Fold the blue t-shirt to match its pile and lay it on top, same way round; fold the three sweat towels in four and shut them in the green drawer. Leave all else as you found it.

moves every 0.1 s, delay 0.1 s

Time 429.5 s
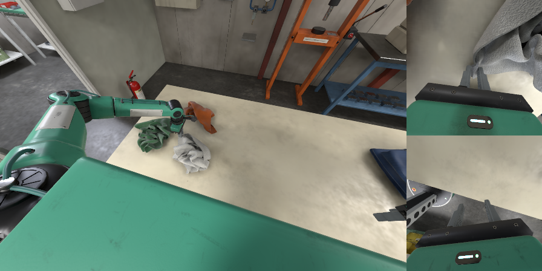C555 R637620263500600500598500520050e646547172 L463670375500600500476500403016e385580336 E517554

L498502497
L498502497
L498502496
hold
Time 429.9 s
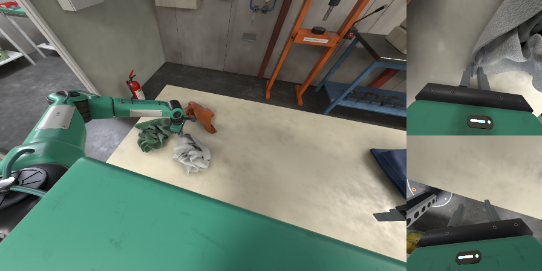C555 R637620263500600500598500520050e646547171 L463670374500600500476500403016e385580336 E517554

L498502497
L497502496
hold
L498502497
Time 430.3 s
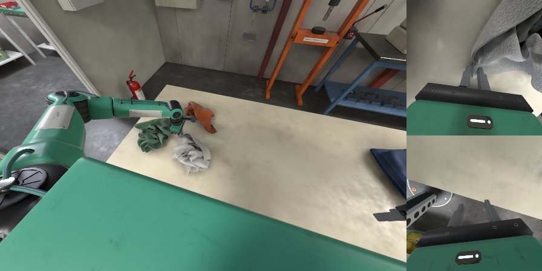C555 R637620263500600500598500520050e646547171 L462670374500600500476500403016e384580336 E517554

L498502497
L498502496
hold
L498502497
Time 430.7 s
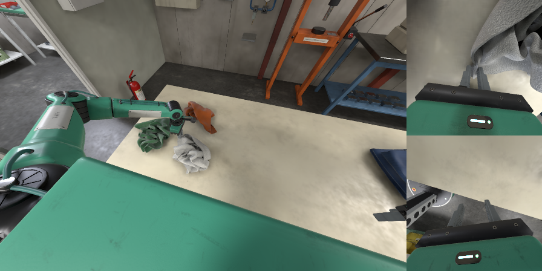C555 R637620263500600500598500520050e646547171 L462670373500600500476500403016e384580335 E517554

L498502497
L498502496
hold
L498502497
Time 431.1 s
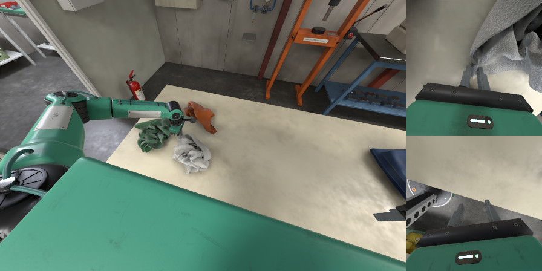C555 R637620263500600500598500520050e646547171 L462670372500600500476500403016e384580335 E517554

L498502497
L498502496
hold
L498502497
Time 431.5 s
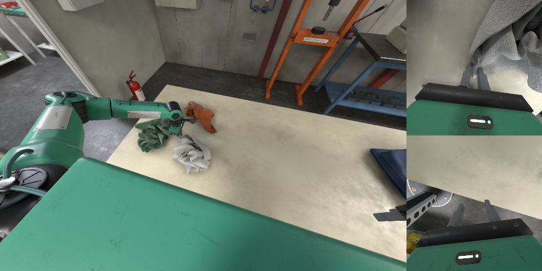C555 R637620263500600500598500520050e646547171 L461670372500600500476500403016e383580335 E517554

L498502497
hold
hold
hold
L499502498500500500494
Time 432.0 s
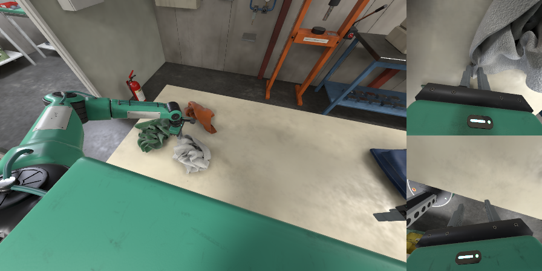C555 R637620263500600500598500520050e646547171 L461670371500600500476500403016e383580335 E517554

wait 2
L498502499500500500496
L498502499500500500496
L499502499500500500504
hold
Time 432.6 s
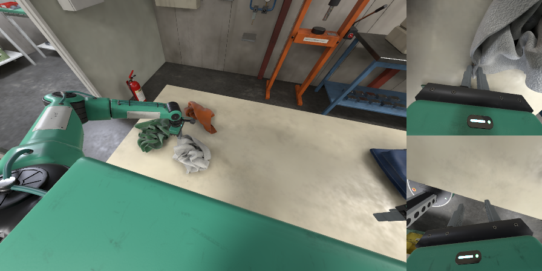C555 R637620263500600500598500520050e646547172 L461670371500600501476501403012e383580335 E517554

hold
L498502499499500500504
hold
hold
L502486496
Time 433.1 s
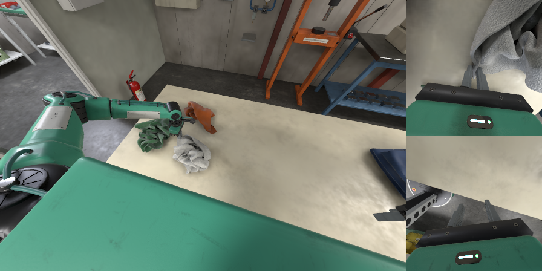C555 R637620263500600500598500520050e646547172 L461670371501600500476500403012e383580335 E517554

L506470494
L508462494500500500504
L508461493e500484504
L509462492501500500504
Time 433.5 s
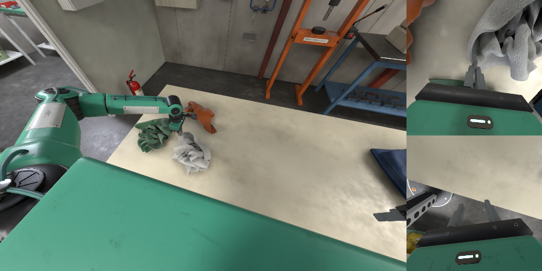C555 R637620263500600500598500520050e646547171 L464658369500600500476500403005e382576335 E517554

L510463491
L511463491502501499500
L511464491
L511464490502501500500
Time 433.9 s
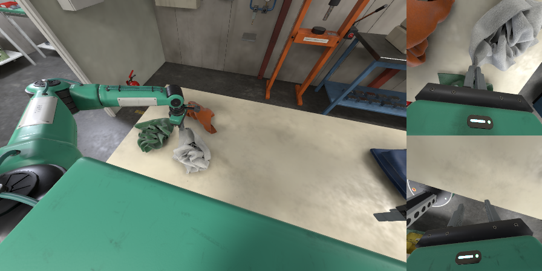C555 R637620263500600500598500520050e646547171 L469641365501600503475503403005e381570336 E517554

L512463491502502500500
L512463490502502499500e504485505
L512464490e506484506
L511464490502501499500
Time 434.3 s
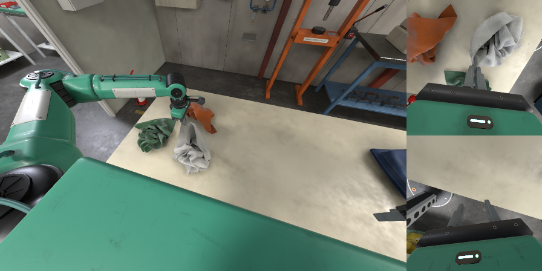C555 R637620263500600500598500520050e646547171 L474625361502600506473506404005e382564338 E517554

L512463490502501499500
L511464490502501499500
L511464491502501499500
L512463492503501499500
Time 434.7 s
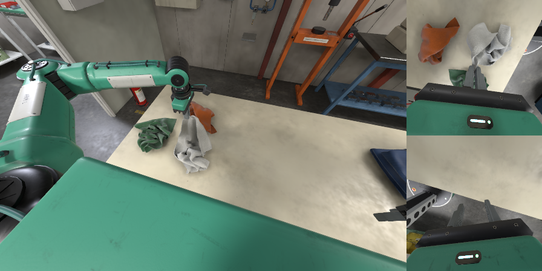C555 R637620263500600500598500520050e646547171 L480609357503600509472509404005e385558340 E517554

L512463494504501499500
L512463497505501499500e510480506
L513463498505500498500
L513463499506500498500
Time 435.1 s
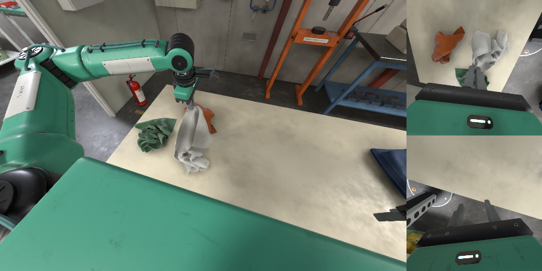C555 R637620263500600500598500520050e646547171 L486593355504599515471516406005e390551343 E517554

L513462500506500498500
L512462500506500498500
L512462499507500497500
L512462499507500498500
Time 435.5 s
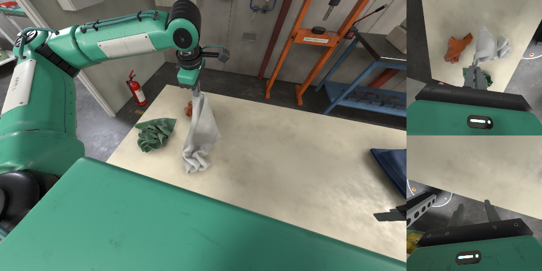C555 R637620263500600500598500520050e646547171 L492576355507597524472525407005e396543345 E517554

L512462499506500498500e514478502
L512463499506500498500e513478501
L512462499507500497500e515480501
L512462501507500497500e513480500
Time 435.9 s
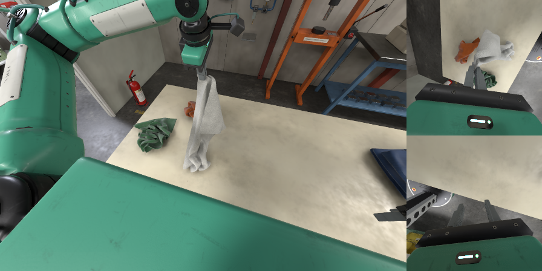C555 R637620263500600500598500520050e646547171 L498560355510594533473535410005e402533346 E517554

L510462504508500497500
L509461507510500497500
L509460509511500497500
L509461510511500497500
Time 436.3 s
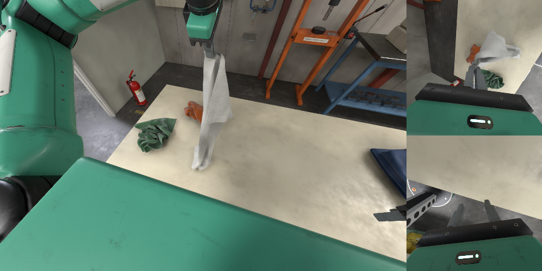C555 R637620263500600500598500520050e646547171 L503541358514587547474549417005e408522345 E517554

L508461510511500496500
L508461510511500496500e506482495
L507463509511500496500
L503477505507500498500
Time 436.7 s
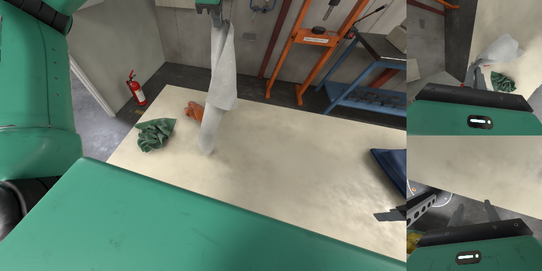C555 R637620263500600500598500520050e646547171 L507526362518579558477561424005e411517344 E517554

L500492501
hold
hold
hold
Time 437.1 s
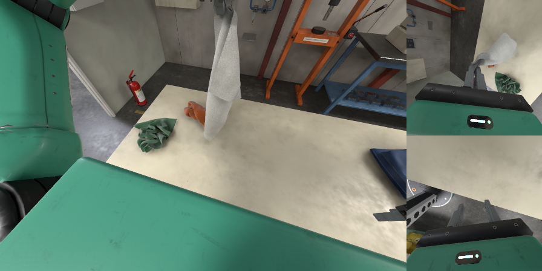C555 R637620263500600500598500520050e646547171 L508522363519577561477564427005e412514343 E517554

hold
L498499498
L497500498
hold
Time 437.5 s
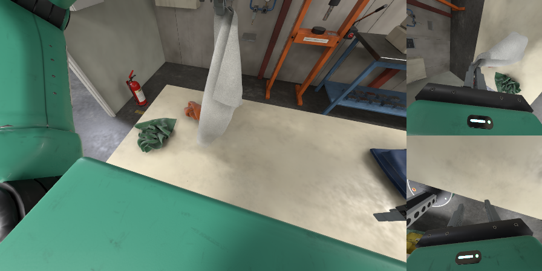C555 R637620263500600500598500520050e646547171 L508522363519577561477564427005e412514343 E517554

L498499499
hold
hold
hold
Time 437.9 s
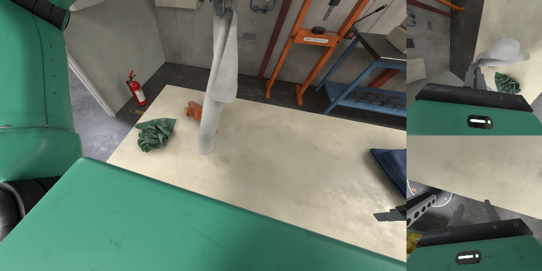C555 R637620263500600500598500520050e646547171 L508522362519577561477564427005e412514343 E517554

hold
hold
hold
hold
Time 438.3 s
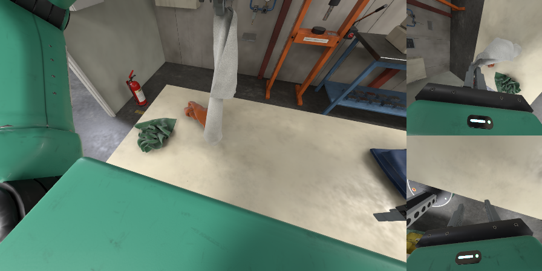C555 R637620263500600500598500520050e646547171 L508522362519577561477564427005e412514343 E517554

hold
hold
hold
hold
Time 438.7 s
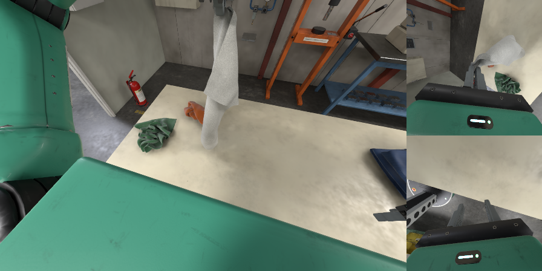C555 R637620263500600500598500520050e646547171 L508522362519577561477564427005e412514343 E517554

hold
hold
hold
hold
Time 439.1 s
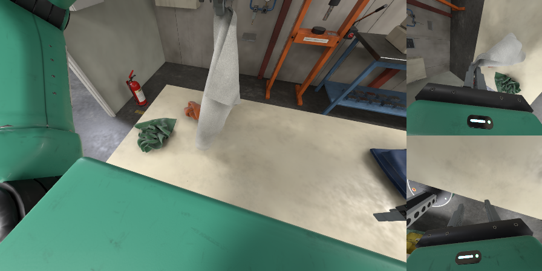C555 R637620263500600500598500520050e646547171 L508522362519577561477564427005e412514343 E517554

hold
hold
hold
hold
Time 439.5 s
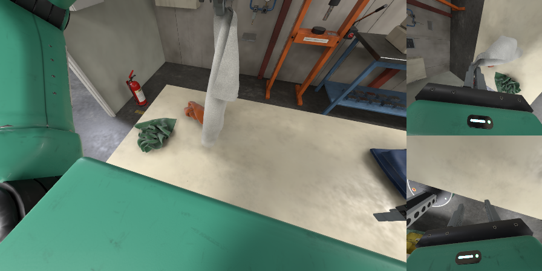C555 R637620263500600500598500520050e646547171 L508522362519577561477564427005e412514343 E517554

hold
hold
hold
hold
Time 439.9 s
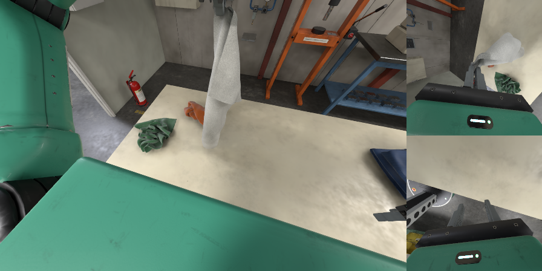C555 R637620263500600500598500520050e646547171 L508522362519577561477564427005e412514343 E517554

hold
hold
hold
hold
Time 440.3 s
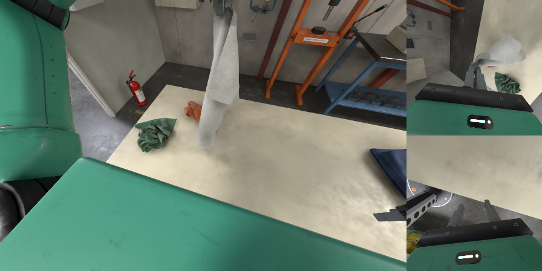C555 R637620263500600500598500520050e646547171 L508522362519577561477564427005e412514343 E517554

hold
hold
hold
hold
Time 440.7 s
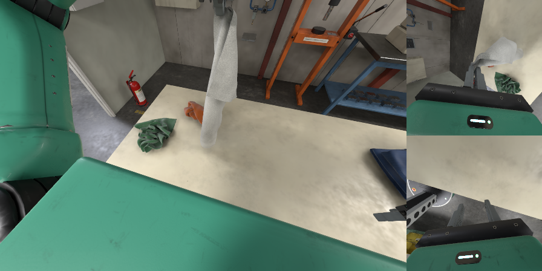C555 R637620263500600500598500520050e646547171 L508522362519577561477564427005e412514343 E517554

hold
hold
hold
hold
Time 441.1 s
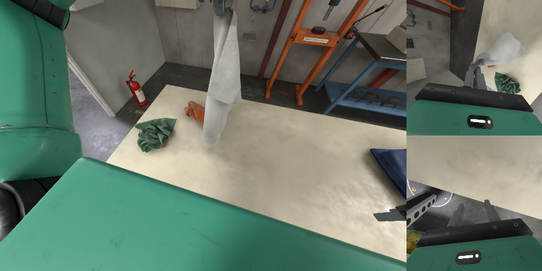C555 R637620263500600500598500520050e646547171 L508522362519577561477564427005e412514343 E517554

hold
hold
hold
hold
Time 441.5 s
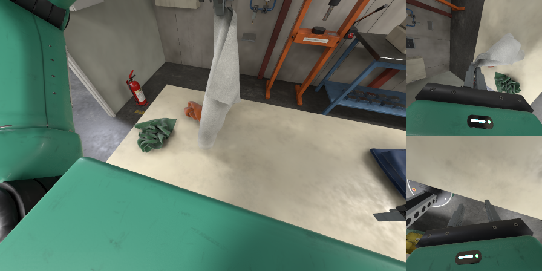C555 R637620263500600500598500520050e646547171 L508522362519577561477564427005e412514343 E517554

hold
hold
hold
hold
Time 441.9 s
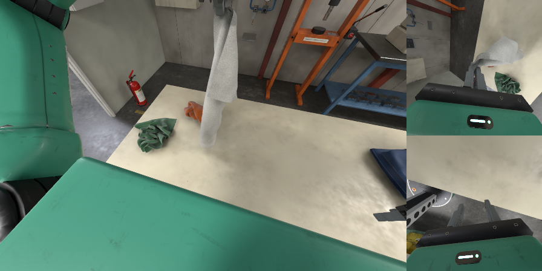C555 R637620263500600500598500520050e646547171 L508522362519577561477564427005e412514343 E517554

hold
hold
hold
hold
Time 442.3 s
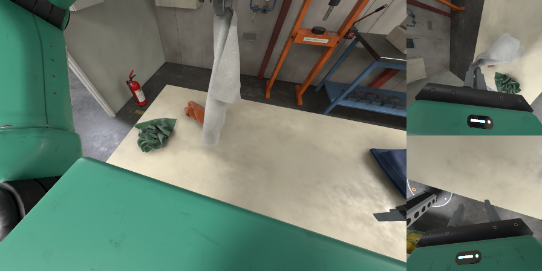C555 R637620263500600500598500520050e646547171 L508522362519577561477564427005e412514343 E517554

hold
hold
hold
hold
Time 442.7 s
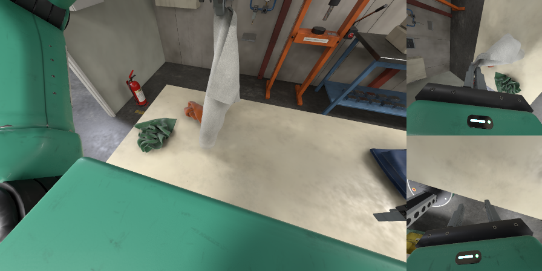C555 R637620263500600500598500520050e646547171 L508522362519577561477564427005e412514343 E517554

hold
hold
hold
hold
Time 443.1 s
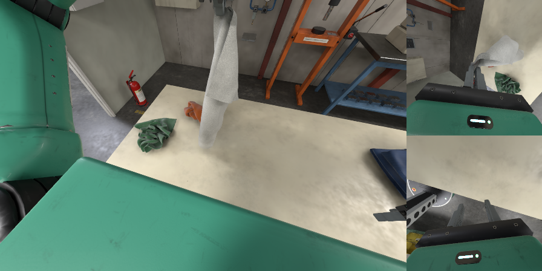C555 R637620263500600500598500520050e646547171 L508522362519577561477564427005e412514343 E517554

hold
hold
hold
hold
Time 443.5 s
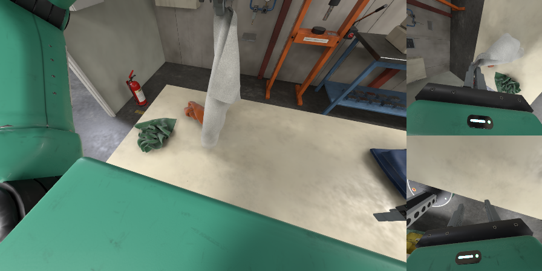C555 R637620263500600500598500520050e646547171 L508522362519577561477564427005e412514343 E517554

hold
hold
hold
hold
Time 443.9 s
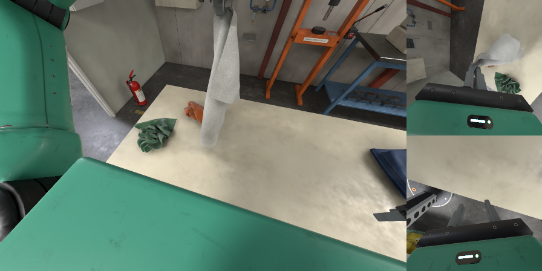C555 R637620263500600500598500520050e646547171 L508522362519577561477564427005e412514343 E517554

hold
hold
hold
hold
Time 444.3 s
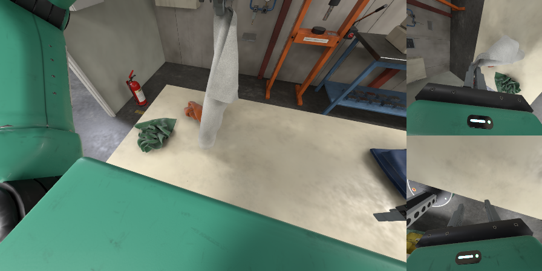C555 R637620263500600500598500520050e646547171 L508522362519577561477564427005e412514343 E517554

hold
hold
hold
hold
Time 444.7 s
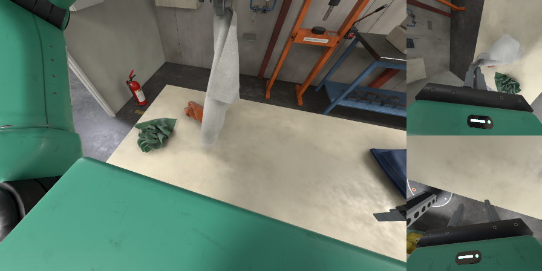C555 R637620263500600500598500520050e646547171 L508522362519577561477564427005e412514343 E517554

hold
hold
hold
hold
